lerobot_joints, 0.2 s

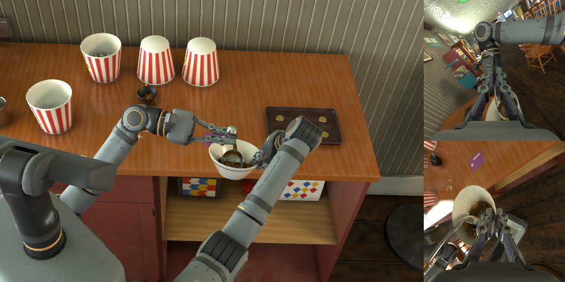R joints 58 -14 59 22 -108 6, 642 11 1092, 4 49 -87, 24 -85 -47, 6. L joints 16 9 117 76 -64 -74, 557 49 1219, 51 -86 0, -73 -44 -53, 2. Torso joints 776. Camera -90 -485 2125, 50 45 -74, 71 -70 4
{"right_j1.pos": 58.2, "right_j2.pos": -13.6, "right_j3.pos": 58.9, "right_j4.pos": 22.2, "right_j5.pos": -107.6, "right_j6.pos": 6.2, "right_grip.pos": 6, "left_j1.pos": 15.8, "left_j2.pos": 8.9, "left_j3.pos": 117.1, "left_j4.pos": 75.5, "left_j5.pos": -63.9, "left_j6.pos": -73.8, "left_grip.pos": 2, "t1.pos": 775.8}

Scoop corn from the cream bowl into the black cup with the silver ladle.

{"right_j1.pos": 50.1, "right_j2.pos": -13.3, "right_j3.pos": 71.7, "right_j4.pos": 24.2, "right_j5.pos": -105.3, "right_j6.pos": 3.8, "right_grip.pos": 0, "left_j1.pos": 16.3, "left_j2.pos": 8.6, "left_j3.pos": 117.6, "left_j4.pos": 74.6, "left_j5.pos": -63.9, "left_j6.pos": -72.2, "left_grip.pos": 0, "t1.pos": 776.0}
